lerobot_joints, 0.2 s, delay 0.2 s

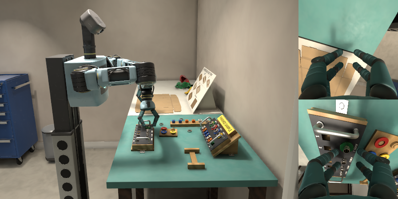R joints 96 2 -111 101 91 -88 87, 351 -5 61, 7 -34 -94, 98 19 0, 41, tips 19 -29 131, 19 28 131, -19 28 131, -19 -28 131. L joints 121 92 -127 139 -96 87 -115, 317 309 111, 0 0 -100, -95 -30 0, 24, tips 19 20 131, 19 -20 131, -19 -20 131, -19 19 131. Torso joints 721. Base. Camera 394 -1336 561, -3 97 -26, 100 2 -3
{"right_j1.pos": 96.2, "right_j2.pos": 1.6, "right_j3.pos": -111.0, "right_j4.pos": 101.0, "right_j5.pos": 91.1, "right_j6.pos": -88.4, "right_j7.pos": 87.1, "right_grip.pos": 37, "right_thumb_x.pos": 18.5, "right_thumb_y.pos": -29.1, "right_thumb_z.pos": 131.0, "right_index_x.pos": 18.6, "right_index_y.pos": 28.3, "right_index_z.pos": 131.1, "right_middle_x.pos": -18.6, "right_middle_y.pos": 27.7, "right_middle_z.pos": 130.7, "right_ring_x.pos": -18.6, "right_ring_y.pos": -27.5, "right_ring_z.pos": 130.9, "left_j1.pos": 120.8, "left_j2.pos": 92.4, "left_j3.pos": -126.7, "left_j4.pos": 139.3, "left_j5.pos": -95.6, "left_j6.pos": 87.0, "left_j7.pos": -115.0, "left_grip.pos": 22, "left_thumb_x.pos": 18.5, "left_thumb_y.pos": 20.3, "left_thumb_z.pos": 130.6, "left_index_x.pos": 18.6, "left_index_y.pos": -20.1, "left_index_z.pos": 131.4, "left_middle_x.pos": -18.6, "left_middle_y.pos": -20.1, "left_middle_z.pos": 130.9, "left_ring_x.pos": -18.6, "left_ring_y.pos": 19.3, "left_ring_z.pos": 130.7, "t1.pos": 721.0, "forward.pos": 0.0, "left.pos": 0.0, "turn_left.pos": 0.0}

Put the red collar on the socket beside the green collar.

{"right_j1.pos": 97.8, "right_j2.pos": 0.0, "right_j3.pos": -108.8, "right_j4.pos": 90.1, "right_j5.pos": 93.4, "right_j6.pos": -90.7, "right_j7.pos": 77.3, "right_grip.pos": 38, "right_thumb_x.pos": 18.5, "right_thumb_y.pos": -29.4, "right_thumb_z.pos": 131.1, "right_index_x.pos": 18.6, "right_index_y.pos": 28.8, "right_index_z.pos": 131.1, "right_middle_x.pos": -18.6, "right_middle_y.pos": 28.0, "right_middle_z.pos": 130.8, "right_ring_x.pos": -18.6, "right_ring_y.pos": -28.0, "right_ring_z.pos": 131.0, "left_j1.pos": 120.7, "left_j2.pos": 92.4, "left_j3.pos": -126.8, "left_j4.pos": 139.3, "left_j5.pos": -95.7, "left_j6.pos": 86.9, "left_j7.pos": -115.0, "left_grip.pos": 22, "left_thumb_x.pos": 18.5, "left_thumb_y.pos": 20.4, "left_thumb_z.pos": 130.6, "left_index_x.pos": 18.6, "left_index_y.pos": -20.0, "left_index_z.pos": 131.4, "left_middle_x.pos": -18.6, "left_middle_y.pos": -20.1, "left_middle_z.pos": 130.9, "left_ring_x.pos": -18.6, "left_ring_y.pos": 19.2, "left_ring_z.pos": 130.4, "t1.pos": 721.7, "forward.pos": 0.1, "left.pos": -0.2, "turn_left.pos": 0.0}
